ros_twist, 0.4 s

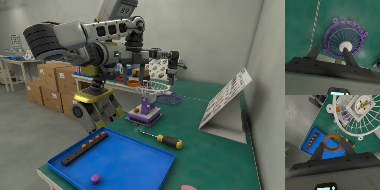R 327 -257 229, 0 -1 -100, 73 69 -1, 57. L 390 263 99, 0 0 -100, -1 -100 0, 70. Base. Camera 575 -789 375, -34 88 -33, 93 37 3

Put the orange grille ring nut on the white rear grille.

right_twist: {linear: {x: 0.043, y: 0.214, z: 0.051}, angular: {x: 0.00, y: 0.00, z: 0.00}}
right_gripper: {position: 0.047}
left_twist: {linear: {x: 0.000, y: 0.000, z: 0.000}, angular: {x: 0.00, y: 0.00, z: 0.00}}
left_gripper: {position: 0.070}
cmd_vel: {linear: {x: 0.000, y: 0.000}, angular: {z: 0.000}}
